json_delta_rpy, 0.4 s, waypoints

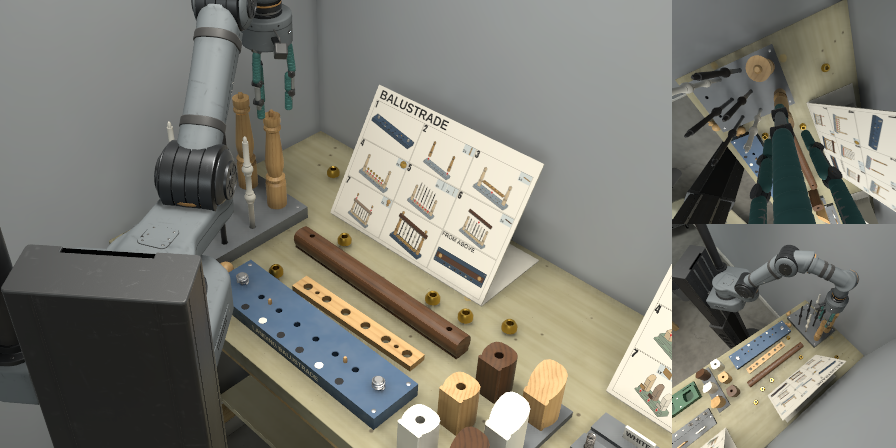R 655 -71 1143, -1 1 -100, 94 -34 -1, 58. Base. Camera -885 -385 2083, 78 9 -63, 11 -99 -1

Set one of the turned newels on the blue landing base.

{"arm": {"position": {"x": -0.4, "y": -2.7, "z": -32.3}, "rotation": {"roll": 0.0, "pitch": -0.3, "yaw": -0.3}}, "base": {"forward": -0.1, "left": -0.2, "turn_left": 0.0}}
